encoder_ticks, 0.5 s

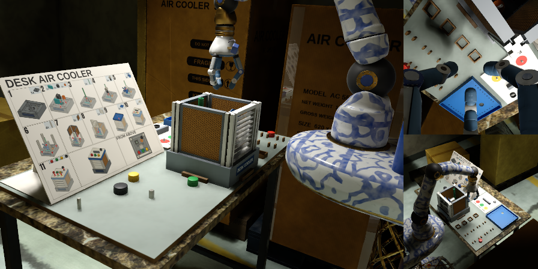R joints 3 19 0 102 2 62 -22, 485 -11 228, -6 3 -100, 95 32 -4, 40, tips 0 -28 146, 24 14 146, -24 14 147. Torso joints 540. Base. Camera -36 998 437, 48 -82 -32, -85 -52 6
2077,2265,2049,3211,2067,2754,1802,40,0,-28,146,24,14,146,-24,14,147,540,0,0,2048

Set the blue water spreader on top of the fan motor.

2186,2493,2037,2947,2065,2763,1501,40,0,-28,146,24,13,146,-25,15,146,540,0,0,2048
